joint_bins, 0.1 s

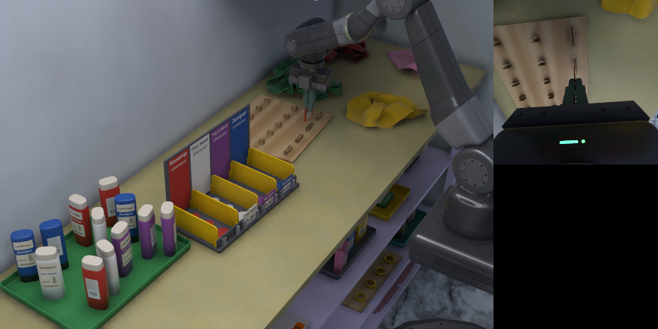R joints 7 45 74 0 61 78, 610 -135 91, 0 0 -100, -100 -9 0, 2. Torso joints 433. Base. Camera -291 1509 1212, 46 -68 -58, -83 -56 0

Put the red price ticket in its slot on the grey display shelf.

120 123 132 128 130 137 0 128 128 128 128
